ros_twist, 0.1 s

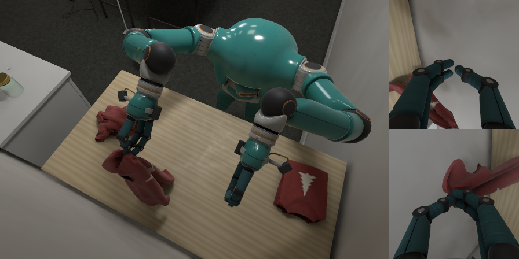R 700 -157 425, 80 0 -59, -59 15 -80, 0, tips 0 -5 142, 12 4 144, -12 7 145. L 694 122 419, 82 -1 -57, 57 0 82, 1, tips 0 10 143, 12 -9 146, -12 -9 147. Base. Camera 812 75 950, -40 -19 -90, -44 90 1

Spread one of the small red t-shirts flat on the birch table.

right_twist: {linear: {x: -0.021, y: 0.009, z: 0.024}, angular: {x: 0.43, y: 0.06, z: -0.34}}
right_gripper: {position: 0.000}
right_thumb: {thumb_x: 0.000, thumb_y: 0.000, thumb_z: 0.000}
right_index: {index_x: 0.000, index_y: 0.000, index_z: 0.000}
right_middle: {middle_x: 0.000, middle_y: 0.000, middle_z: 0.000}
left_twist: {linear: {x: -0.029, y: -0.007, z: -0.010}, angular: {x: 0.01, y: -0.08, z: 0.00}}
left_gripper: {position: 0.017}
left_thumb: {thumb_x: 0.000, thumb_y: -0.002, thumb_z: 0.009}
left_index: {index_x: 0.000, index_y: 0.000, index_z: 0.000}
left_middle: {middle_x: 0.000, middle_y: 0.000, middle_z: 0.000}
cmd_vel: {linear: {x: 0.000, y: 0.000}, angular: {z: 0.00}}
